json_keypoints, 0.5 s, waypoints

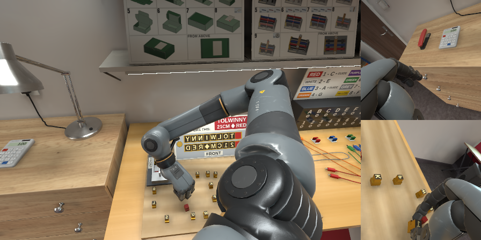R 294 -314 934, 0 0 -100, -100 7 0, 0, tips 16 34 123, 24 58 124, 6 44 73, -13 40 65. L 570 208 1183, 0 0 -100, -100 0 0, 96, tips 17 13 122, 29 -106 123, 6 -107 125, -18 -107 121. Base. Head -51 38. Camera 105 -68 1493, 50 -61 -61, -78 -63 0
{"right": {"points": [293.5, -314.3, 1054.4, 303.7, -314.7, 934.5, 283.5, -313.3, 934.4], "thumb": [16.2, 34.1, 123.1], "index": [24.5, 57.9, 124.2], "middle": [5.6, 43.7, 73.4], "ring": [-13.1, 40.2, 65.4]}, "left": {"points": [569.8, 207.9, 1302.5, 511.7, 208.1, 1182.6, 627.7, 207.9, 1182.4], "thumb": [16.9, 12.6, 122.0], "index": [29.1, -106.0, 123.5], "middle": [5.6, -106.9, 124.6], "ring": [-18.0, -107.0, 121.0]}, "base": [0.0, 0.0, 0.000], "head": [-0.888, 0.656]}

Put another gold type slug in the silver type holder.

{"right": {"points": [370.0, -325.7, 1093.9, 379.8, -323.9, 974.0, 360.1, -327.1, 973.9], "thumb": [18.4, 46.7, 119.5], "index": [23.5, 47.2, 120.3], "middle": [5.6, 43.7, 67.7], "ring": [-13.2, 40.3, 59.9]}, "left": {"points": [569.3, 208.3, 1302.7, 511.2, 208.4, 1182.8, 627.2, 208.2, 1182.7]}, "head": [-0.886, 0.656]}
